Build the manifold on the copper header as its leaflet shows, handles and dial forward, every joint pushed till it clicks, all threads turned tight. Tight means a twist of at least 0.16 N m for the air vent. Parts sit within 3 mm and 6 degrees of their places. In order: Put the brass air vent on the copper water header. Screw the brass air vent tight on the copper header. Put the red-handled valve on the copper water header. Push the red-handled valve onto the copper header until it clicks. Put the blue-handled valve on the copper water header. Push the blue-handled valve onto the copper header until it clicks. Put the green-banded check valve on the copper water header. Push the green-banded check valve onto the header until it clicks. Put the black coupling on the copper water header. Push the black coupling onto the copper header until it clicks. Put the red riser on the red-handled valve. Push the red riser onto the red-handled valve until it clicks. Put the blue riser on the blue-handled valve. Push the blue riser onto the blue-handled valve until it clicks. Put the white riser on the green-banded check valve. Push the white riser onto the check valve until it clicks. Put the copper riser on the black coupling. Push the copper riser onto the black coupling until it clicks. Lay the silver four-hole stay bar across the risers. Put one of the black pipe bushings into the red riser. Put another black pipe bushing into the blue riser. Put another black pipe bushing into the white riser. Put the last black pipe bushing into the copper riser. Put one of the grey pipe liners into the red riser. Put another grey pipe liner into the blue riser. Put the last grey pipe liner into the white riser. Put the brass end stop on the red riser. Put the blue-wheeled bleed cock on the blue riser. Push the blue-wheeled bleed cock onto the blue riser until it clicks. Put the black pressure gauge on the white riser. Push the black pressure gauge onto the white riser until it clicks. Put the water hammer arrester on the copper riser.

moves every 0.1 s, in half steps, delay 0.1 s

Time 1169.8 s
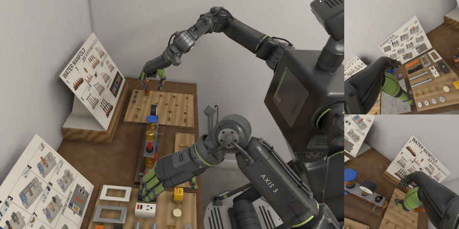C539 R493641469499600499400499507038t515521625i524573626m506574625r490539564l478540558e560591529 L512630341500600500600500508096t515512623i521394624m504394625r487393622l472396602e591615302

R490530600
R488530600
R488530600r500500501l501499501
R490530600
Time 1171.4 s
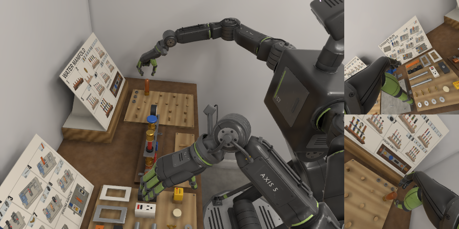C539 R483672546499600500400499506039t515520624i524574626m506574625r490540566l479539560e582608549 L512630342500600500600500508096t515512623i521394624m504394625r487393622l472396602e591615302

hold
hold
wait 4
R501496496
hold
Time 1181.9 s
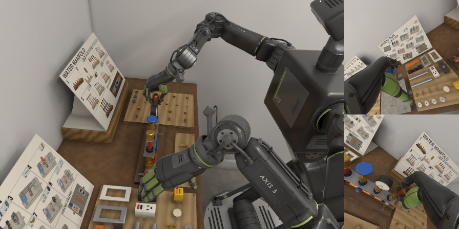C539 R496653458500600497400500505015t516530624i524557625m505563624r489543556l478541551e557596527 L511630341500600500600500508096t515512623i521394624m504394625r487393622l472396602e591615302

hold
hold
hold
R502496502
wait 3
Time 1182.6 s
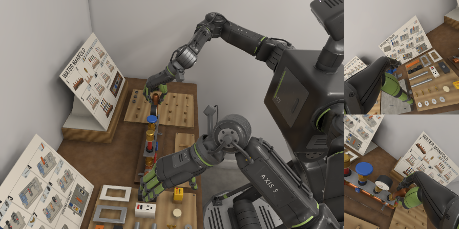C539 R496653458499600497400499505015t516530624i524557625m505563624r489543556l478541551e557596527 L512630341500600500600500508096t515512623i521394624m504394625r487393622l472396602e591615301

R502498502
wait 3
Rt502522492i498490496m500490496
Rt500507498i499497499m500497499
Rt500499500i500501500m500501500
Rt500497500i500503500m500503500
Rt500495500i500506500m500505500
Rt500491500i501515500m501511500r500499502l501498503
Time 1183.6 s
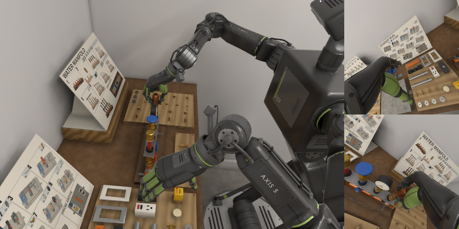C539 R496653458499600497400499505020t515528624i524559625m505565625r489543556l478541551e557596527 L512630341500600500600500508096t515512623i521394624m504394625r487393622l472396602e591615302

Rt500494500i499513500m501507501r500498506l500498505
Rt500497500i499507500m501502500r500499505l500499504
Rr501497504l500500502
Ri500499500r501498503l500501503
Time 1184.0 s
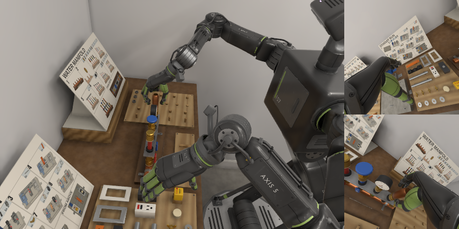C539 R496653458499600497400499505038t515521624i524573625m506574625r490541561l478539555e557596527 L512630341500600500600500508096t515512623i521394624m504394625r487393622l472396602e591615302

R502494502t500501500r500499503
R502482502l500500502
R502466502r500501503l501499502
R502450502r500501502
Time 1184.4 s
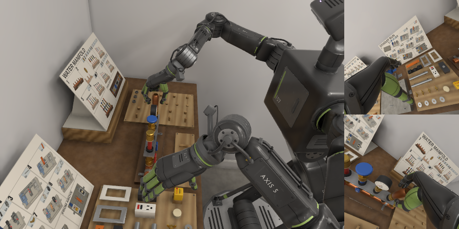C539 R496652458499600497400500505036t515521624i524572625m506572625r490539564l478540558e557596527 L512630341500600500600500508096t515512623i521394624m504394625r487393622l472396602e591615302

R505438503
R517430515
R535434530502500502500t500492500i500507500m500508500
R554454546t500488500i500512500m500512500e544482544
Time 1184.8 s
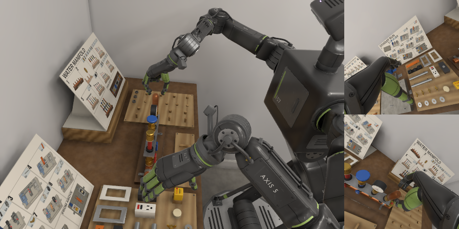C539 R498639460499600497400499505036t515521624i524572625m506572625r490540566l479539559e559591528 L512630341500600500600500508096t515512623i521394624m504394625r487393622l472396602e591615302

R567476560502500500500e556492556
R572486565
R570490561502500500500
R557502552
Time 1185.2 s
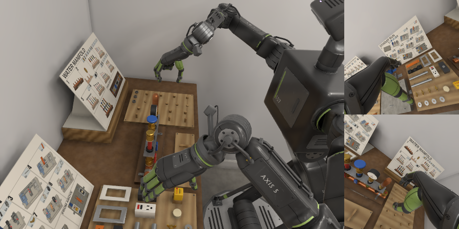C539 R511632471498600498400498505059t515510624i524584625m506584625r490540566l479539559e571589540 L512630341500600500600500508096t515512623i521394624m504394625r487393622l472396602e591615302

R542516538502500498500
R524522520
R509522506
R502512502
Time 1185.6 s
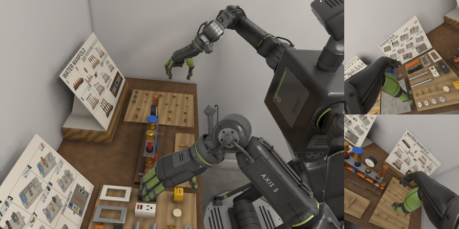C539 R520635480499600499400499505060t515510624i524584625m506584625r490540566l479539559e580593547 L512630341500600500600500508096t515512623i521394624m504394625r487393622l472396602e591615302

R502504500
hold
hold
hold
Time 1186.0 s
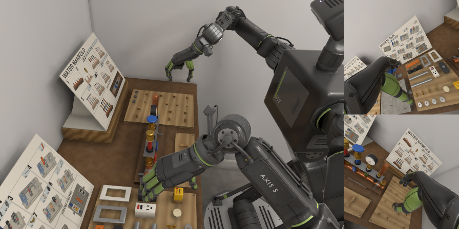C539 R520637480499600499400499505060t515510624i524584625m506584625r490540566l479539559e581594547 L512630341500600500600500508096t515512623i521394624m504394625r487393622l472396602e591615302

hold
hold
hold
hold
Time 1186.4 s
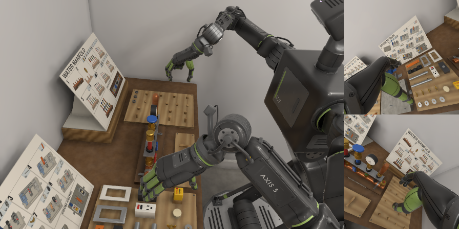C539 R520637480499600499400499505060t515510624i524584625m506584625r490540566l479539559e580594547 L512630341500600500600500508096t515512623i521394624m504394625r487393622l472396602e591615302

hold
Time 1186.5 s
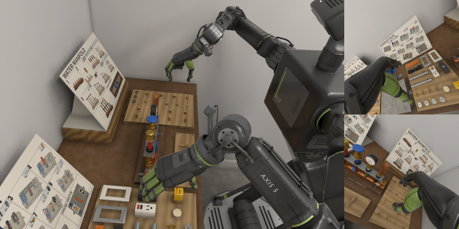C539 R520637480499600499400499505060t515510624i524584625m506584625r490540566l479539559e580594547 L512630341500600500600500508096t515512623i521394624m504394625r487393622l472396602e591615302

R502498500
done
